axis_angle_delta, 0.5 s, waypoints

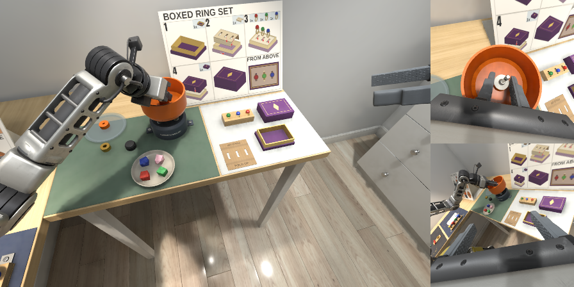R 388 -266 292, 38 80 -46, 80 -54 -28, 110. L 573 156 129, 62 -18 -76, -28 -96 0, 30. Base. Camera 115 1 484, 62 1 -78, 1 -100 0

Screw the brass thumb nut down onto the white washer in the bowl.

right position: 0.0 0.0 0.0
left position: 0.0 0.0 2.1; rotation: -0.02 1.00 -0.05 0.4; gripper: 3.8
base: 0.0 0.0 0.0
